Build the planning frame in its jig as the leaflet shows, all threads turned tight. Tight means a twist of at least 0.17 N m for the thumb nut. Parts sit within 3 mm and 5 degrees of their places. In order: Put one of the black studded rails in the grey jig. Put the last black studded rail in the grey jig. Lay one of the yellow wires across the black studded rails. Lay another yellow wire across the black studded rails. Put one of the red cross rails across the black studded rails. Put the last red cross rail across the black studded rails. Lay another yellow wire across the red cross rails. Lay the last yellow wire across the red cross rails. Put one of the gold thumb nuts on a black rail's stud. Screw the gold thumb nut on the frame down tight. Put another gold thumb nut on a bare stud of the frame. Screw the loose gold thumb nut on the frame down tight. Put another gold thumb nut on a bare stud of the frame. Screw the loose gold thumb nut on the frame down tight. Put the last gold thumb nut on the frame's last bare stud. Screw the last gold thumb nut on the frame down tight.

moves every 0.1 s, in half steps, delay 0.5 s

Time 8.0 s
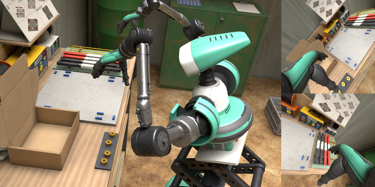C533 R498646602500600500411500545096t515488623i521606624m504606625r487607622l472604602e584641629 L487641486500600499590500456096t515512623i521394624m504394625r487393622l472396602e521656423

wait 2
Ri501500500r500489501l500498501
Ri502500500m501500500r500458494l502476507
Ri502500500m502500500r502437467l506446496
Rm502500500r503450447l507439468
Rr502477457l505462455
Rl501489465
Rl500500486
Rr500500498l500501494
R502492500r500500498 L502494500
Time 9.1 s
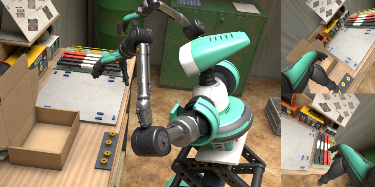C533 R498646602500600500411500545096t515488623i523605624m505606625r488562613l474577609e584641629 L487641487500600499590500456096t515512623i521394624m504394625r487393622l472396602e521656423

R504478498r500500498e500488498 L504480498e492490505
R506462496500500502500r500500498e502474496 L506464498500500502500e490478507
R508448495e505460492 L508452497e492466507
R506446498r500500498e503458488 L508448497e493460511
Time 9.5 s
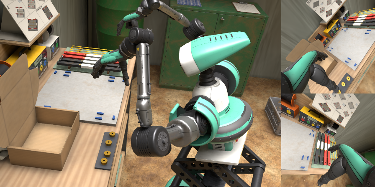C533 R498646602500600500411500545096t515488623i523606624m506606625r490539571l478538563e584641629 L487641487500600499590500456096t515512623i521394624m504394625r487393622l472396602e521656423

R502448500502500500500r500501499e503456488 L502450500500500500500e495460510
R498456500r500501499e505456490 L498456502e498460506
R498460502e509456491 L498460502e504460502
R500462500e509458491 L500460500e506460500
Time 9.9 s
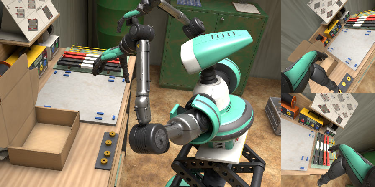C533 R498641602499600500411499545096t515488623i523606624m506606625r490539568l478539560e584638629 L487636486499600499590501456096t515512623i521394624m504394625r487393622l472396602e520654424

R500464500e507460491 L500462500e504464500
R498460500e507458491 L498460500e502462504
R498460502e507456489 L496460502e504458502
R498464502e505460492 L498462502e506460502
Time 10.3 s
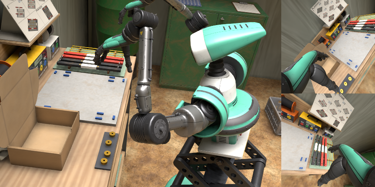C533 R499629602499600501410498545096t515488623i523606624m506606625r490540567l478539560e585628626 L488625486499600500590501456096t515512623i521394624m504394625r487393622l472396602e519645426

R496470502498500500500e505464492 L498466502500500498500e504464500
R496476502e504468494 L496474502e506468498
R496490502500500498500e502480498 L494488502e508480493
L496498502
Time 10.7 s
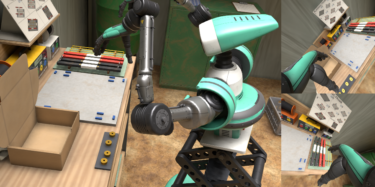C533 R499621602499600501410499545096t515488623i523606624m506606625r490540566l478539560e586619623 L488616486499600500590501456096t515512623i521394624m504394625r487393622l472396602e520636427

hold
R500502500
R500496500
hold
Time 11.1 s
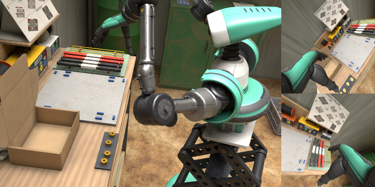C533 R498614602499600500410499545096t515488623i523606624m506606625r490540566l478539560e587610622 L487609486500600499590500456096t515512623i521394624m504394625r487393622l472396602e521628427

B501499503
B504494512
B508488525
B512482538
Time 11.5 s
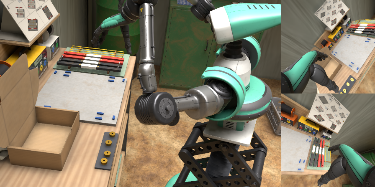C533 R498614602500600500411500545096t515488623i523606624m506606625r490540566l478539560e587610622 L487609487500600499590500456096t515512623i521394624m504394625r487393622l472396602e522627426

B516476549
B520472558
B523469566
B524466571
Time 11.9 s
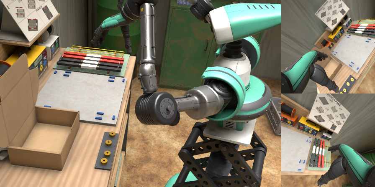C533 R497614601500600500410500543096t515488623i523606624m506606625r490540566l478539560e586610622 L487609485500600500590500457096t515512623i521394624m504394625r487393622l472396602e523627426

B525465575
B526465576
B526466574
B524467569
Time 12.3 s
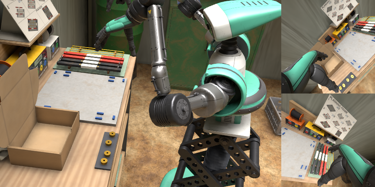C533 R483614596500600500405500530096t515488623i523606624m506606625r490540566l478539560e569610629 L491609480500600499596500471096t515512623i521394624m504394625r487393622l472396602e534627426

B521470563
B518474555
B515479545
B511484533
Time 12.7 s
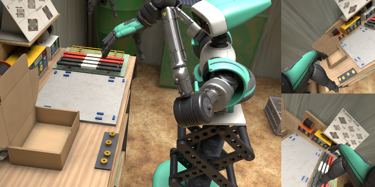C533 R465614583500600500400500508096t515488623i523606624m506606625r490540566l478539560e540610634 L497609471500600499600500493096t515512623i521394624m504394625r487393622l472396602e552627428

B506490520
B502496508
hold
hold
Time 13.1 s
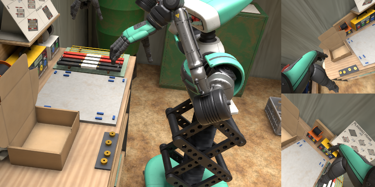C533 R450614569500600500401500489096t515488623i523606624m506606625r490540566l478539560e515609633 L504609466500600499599500512096t515512623i521394624m504394625r487393622l472396602e566627433

hold
hold
hold
R500500500
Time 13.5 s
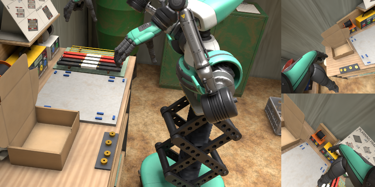C533 R446614563500600500402500482096t515488623i523606624m506606625r490540566l478539560e507609632 L507609464500600499598500519096t515512623i521394624m504394625r487393622l472396602e571627436

R504500496496500498500
R507504487488498497500
R509508481481496493500e501506514
R510512477473496488500e503506520
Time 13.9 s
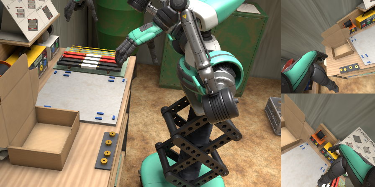C533 R447614563500600500402500482096t515488623i523606624m506606625r490540566l478539560e507609632 L507609463500600499598500519096t515512623i521394624m504394625r487393622l472396602e571627436

R516512471465498485500e504510526
R521510464458498479500e500518524
R529502460452498475500e502520530
R535496459444500468500e505520536
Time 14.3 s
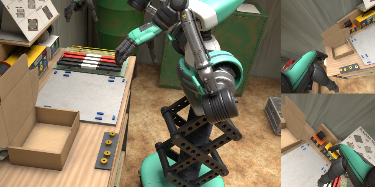C533 R447614561501600496402500482096t515488623i523606624m506606625r490540566l478539560e507610632 L507609463500600499598500519096t515512623i521394624m504394625r487393622l472396602e571627436

R539486461437502460500e507522540
R542474467432506453500e509528543
R540460473428510445500e511532545
R535448483425512435500e515530547
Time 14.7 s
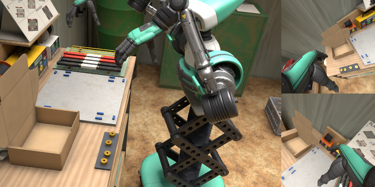C533 R451617554513595472403506478096t515488623i523606624m506606625r490540566l478539560e507613637 L507609463500600499598500519096t515512623i521394624m504394625r487393622l472396602e571627436

R524436500422516427500e520528549
R509426517420518420500e524534550
R491426537419520410500e524536550
R468432556421522404500e530532550
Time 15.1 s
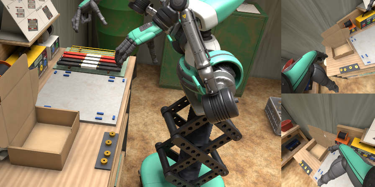C533 R460613544535566434406523474096t515488623i523606624m506606625r490540566l478539560e509617645 L507609463500600499598500519096t515512623i521394624m504394625r487393622l472396602e571627436

R449444576422522399500e536532552
R433468593424524395500e538532547
R419496604424524391500e542530547
R416524612426526391500
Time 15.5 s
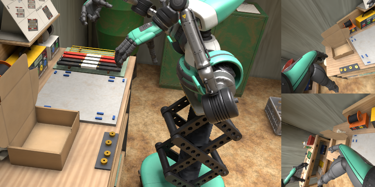C533 R466597542543497410423551462096t515488623i523606624m506606625r490540566l478539560e513624656 L507609463500600499598500519096t515512623i521394624m504394625r487393622l472396602e571627436

R418560614430526393500
R430586611432526395500
R444610606436528396500
R463626599441530402500
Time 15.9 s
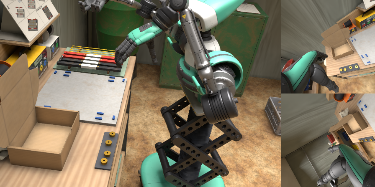C533 R454583558498430428460566437096t515488623i523606624m506606625r490540566l478539560e520631666 L507609463500600499598500519096t515512623i521394624m504394625r487393622l472396602e571627436

R484636587445530408500
R506640576451530411500
R523636565458528417500
R536628554462528425500
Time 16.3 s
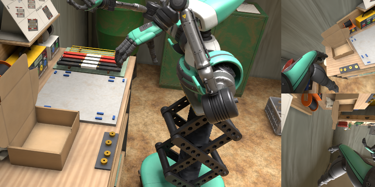C533 R434594584428435476492542410096t515488623i523606624m506606625r490540566l478539560e530636675 L507609463500600499598500519096t515512623i521394624m504394625r487393622l472396602e571627436

R545614545467528432500
R549598535474524442500
R548582527478520451500
R543564519485516459500
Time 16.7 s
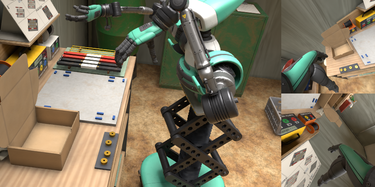C533 R428626605401496511488507401096t515488623i523606624m506606625r490540566l478539560e539638680 L507609463500600499598500519096t515512623i521394624m504394625r487393622l472396602e571627436

R535546513490512469500
R525528508492508478500
R514514503495504490500
hold
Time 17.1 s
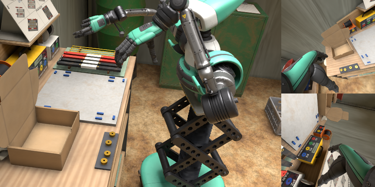C533 R438654616416549524469493405096t515488623i523606624m506606625r490540566l478539560e547640684 L507609463500600499598500519096t515512623i521394624m504394625r487393622l472396602e571627436

hold
hold
hold
R498506500499498492500t500502500i500495501m500498500
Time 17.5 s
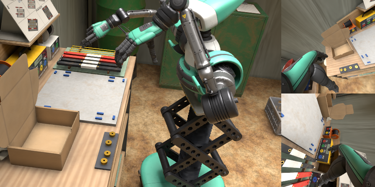C533 R446665619433570525458493409096t515488623i523606624m506606625r490540566l478539560e551641685 L507609463500600499598500519096t515512623i521394624m504394625r487393622l472396602e571627436

R498514500499494484500t500507501i500490501m500493500
R498518498497490482500t500512501i500486501m500488500
R498520498497490480500t500514501i501488500m500488500
R498520498497492480500t500511500i501489500m500488500
R498520498497492480500t500510500i500489500m500488500
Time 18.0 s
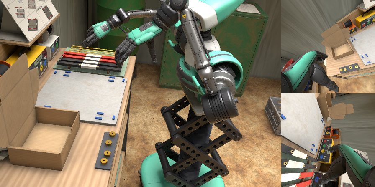C533 R447666619434571525458493410096t515488623i523605624m506606625r490540566l478539560e551641685 L507609463500600499598500519096t515512623i521394624m504394625r487393622l472396602e571627436

R498520498497490480500t500512500i500488500m500488500
R498520498497490482500t500513500i500488500m500488500
R496520498497492482500t500511500i500488500m500488500
R496520498497492480500t500510500i500494500m500488500
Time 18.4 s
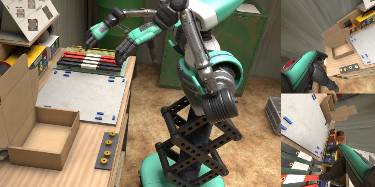C533 R447671619444580520463497407074t515502625i524589626m506593625r490540566l478539560e548641684 L507609463500600499598500519096t515512623i521394624m504394625r487393622l472396602e571627436

R496520498497492480500t500508500i500496500m500495500
R498520498497490480500t500503500m500496500
R498520498497490480500t500499500m500499500
R498520498497492482500t500505499i499496499m500495499r500500499l501500499
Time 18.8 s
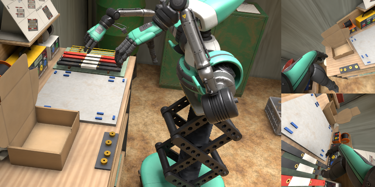C533 R447676618454588514469499405045t515516624i524575626m506578625r490540566l478539560e543641682 L507609463500600499598500519096t515512623i521394624m504394625r487393622l472396602e571627436

R496520496497492482500t500502500i500499500m500499500
R496520496497490480500t500505499i500498499m500498499
R498520498497490480500t500499500i500502500m500502500
R498522498497492482500r500500501
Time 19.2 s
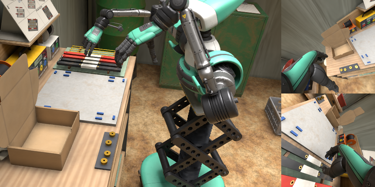C533 R447680617467594509476501403031t515524625i524569626m506570625r490540566l478539560e538641680 L507609463500600499598500519096t515512623i521394624m504394625r487393622l472396602e571627436

R496522498499492482500
R496520498499492480500
R498520498497492482500
R498518498497492484500
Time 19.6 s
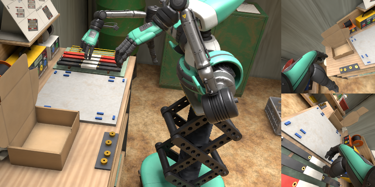C533 R446685617481598504483501401025t515527624i524567625m506567625r490540566l479539559e532642676 L507609463500600499598500519096t515512623i521394624m504394625r487393622l472396602e571627436

R498510498
hold
R502498500500500500500
hold
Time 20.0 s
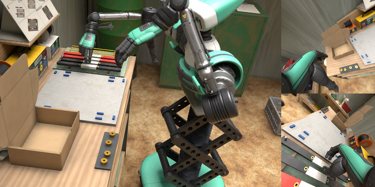C533 R446690616495600501490501401028t515525624i523568625m506569625r490540566l479539559e525643672 L507609463500600499598500519096t515512623i521394624m504394625r487393622l472396602e571627436

hold
hold
R498514500
R498526500500498500500
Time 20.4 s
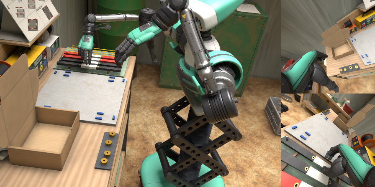C533 R446692616500600500493500400028t515525624i523568625m506569625r490540566l479539559e522644669 L507609463500600499598500519096t515512623i521394624m504394625r487393622l472396602e571627436

R500526500
R500518500
R500516502
R500514502
R500508500
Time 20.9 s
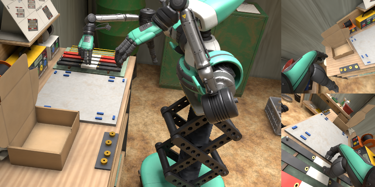C533 R446693616500600500493500400028t515525624i523568625m506569625r490540566l479539559e522644669 L507609463500600499598500519096t515512623i521394624m504394625r487393622l472396602e571627436

hold
hold
hold
Rt500505500i499497500m499497500
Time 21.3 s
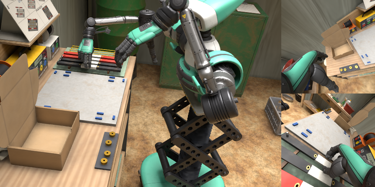C533 R446698616500600500494500400028t515525624i523568625m506569625r490540566l479539559e522646669 L507609463500600499598500519096t515512623i521394624m504394625r487393622l472396602e571627436

hold
Rt500505500
Rt501505500i499497500m499497500
Rt501506500
Rt500506500
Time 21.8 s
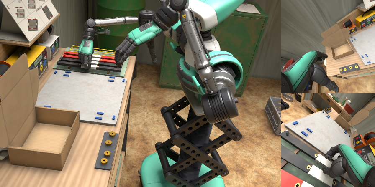C533 R446699616500600500494500400028t515525624i523568625m506569625r490540566l479539559e522646669 L507609463500600499598500519096t515512623i521394624m504394625r487393622l472396602e571627436

Rt501508499m499497500
Rt501509498
Rt500507498m499497500
Rt500505499
hold
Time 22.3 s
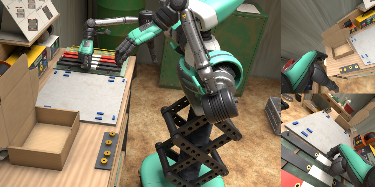C533 R446699616500600500494500400021t515530625i522566626m504566625r490540566l479539559e522646669 L507609463500600499598500519096t515512623i521394624m504394625r487393622l472396602e571627436

hold
R501474490
R500454474502500498500
R498460440
R498484412e470490470
R497496398
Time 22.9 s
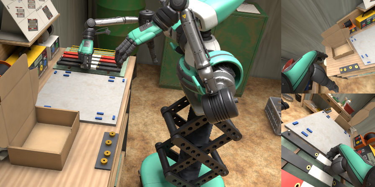C533 R446699616500600500494500400021t515530625i522566626m503566626r490540566l479539559e522646669 L507609463500600499598500519096t515512623i521394624m504394625r487393622l472396602e571627436

R496500394
R496504394
R498502396e464498450
R499502398e464496446
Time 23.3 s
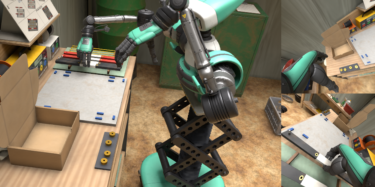C533 R445692607501600501494501400021t515530625i522566626m503565627r490540566l479539559e519645667 L507609464500600499598500519096t515512623i521394624m504394625r487393622l472396602e571627436

R497502398e466498440
R496504396e467500434
R498502396e469498430
R499502398e470500424
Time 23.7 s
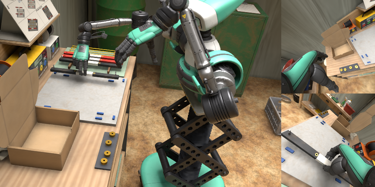C533 R445693584502600501494501400021t515530625i522566626m503565627r490540566l479539559e511645657 L507609463500600499598500519096t515512623i521394624m504394625r487393622l472396602e571627436

R497502398e476500420
R497502398500498502500e482502415
R499506402e486502415
R500506416e492504424
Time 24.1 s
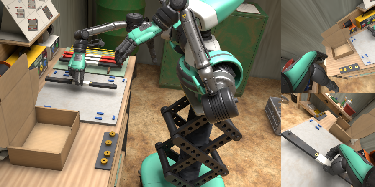C533 R444694561502600501494501400021t515530625i522566626m503565627r490540566l479539559e504644644 L507609463500600499598500519096t515512623i521394624m504394625r487393622l472396602e571627436

R497506432e497504434
R498506440e501504438
R500510442e503506438
R500508444e508504439
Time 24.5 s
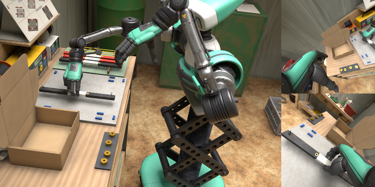C533 R443694539502600502495502400021t515530625i522566626m503565627r490540566l479539559e498644626 L507609463500600499598500519096t515512623i521394624m504394625r487393622l472396602e571627436

R500510450
R500504470
hold
hold
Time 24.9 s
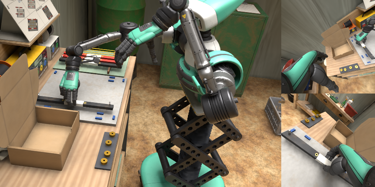C533 R443696524501600502495502400021t515530625i522566626m503565627r490540566l479539559e497645610 L507609463500600499598500519096t515512623i521394624m504394625r487393622l472396602e571627436

hold
hold
hold
hold
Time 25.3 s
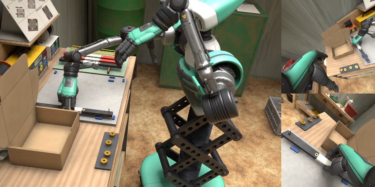C533 R443698515501600502495502400021t515530625i522566626m503565627r490540566l479539559e499646598 L507609463500600499598500519096t515512623i521394624m504394625r487393622l472396602e571627436

hold
R502500500498500500500
R502500500496498500500
R502500500
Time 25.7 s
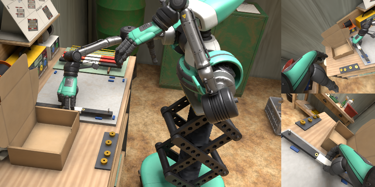C533 R443698515501600501495501400021t515530625i522566626m503565627r490540566l479539559e499646599 L507609463500600499598500519096t515512623i521394624m504394625r487393622l472396602e571627436

R502502500498498502500
hold
R500502500500500500500
R500504500
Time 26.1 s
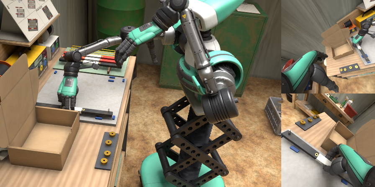C533 R443698515501600500495501400021t515530625i522566626m503565627r490540566l479539559e499646599 L507609463500600499598500519096t515512623i521394624m504394625r487393622l472396602e571627436

R500506500
R500506500
R500504500500498500500
hold
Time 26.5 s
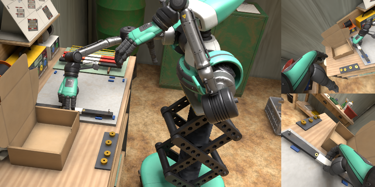C533 R443699515500600499496499400021t515530625i522566626m503565627r490540566l479539559e499647600 L507609463500600499598500519096t515512623i521394624m504394625r487393622l472396602e571627436

R502500500500504500500
hold
R502500502500500500500
R502502502500496500500
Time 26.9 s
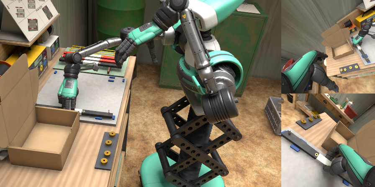C533 R443700515500600499496499400021t515530625i522566626m503565627r490540566l479539559e499648599 L507609463500600499598500519096t515512623i521394624m504394625r487393622l472396602e571627436

R500506500500498500500
hold
R500500500
hold
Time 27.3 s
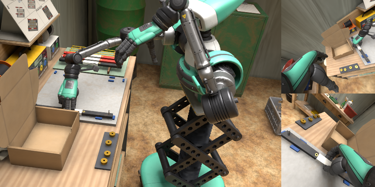C533 R443701515500600499495499400021t515530625i522566626m503566627r490540566l479539559e499648600 L507609463500600499598500519096t515512623i521394624m504394625r487393622l472396602e571627436

hold
R500500500t500501500i500499500m500499500
Rt500499500i500500501m500499500
Ri500501500m500501500
Rt500499500i500502500m500502500
Rt500498500i500503500m500503500
Rt500497500i500503500m500503500
Rt500494499i500504499m501504499
Rt500496499i501501499m502502499
